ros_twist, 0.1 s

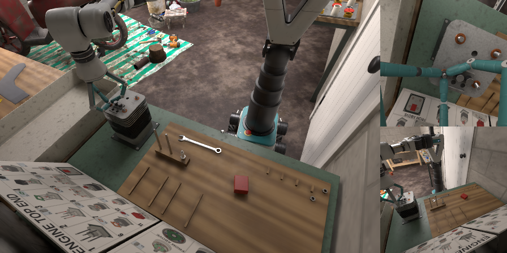R 522 -535 149, 0 0 -100, 32 95 0, 11, tips 0 -10 165, 11 6 167, -11 7 167. Base. Camera 905 -74 662, -57 -25 -78, -32 94 -7

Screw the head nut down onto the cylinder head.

twist: {linear: {x: 0.000, y: 0.000, z: 0.000}, angular: {x: 0.00, y: 0.00, z: 1.86}}
gripper: {position: 0.016}
thumb: {thumb_x: 0.000, thumb_y: 0.000, thumb_z: 0.000}
index: {index_x: 0.011, index_y: 0.001, index_z: 0.000}
middle: {middle_x: 0.000, middle_y: 0.000, middle_z: 0.000}
cmd_vel: {linear: {x: 0.000, y: 0.000}, angular: {z: 0.00}}
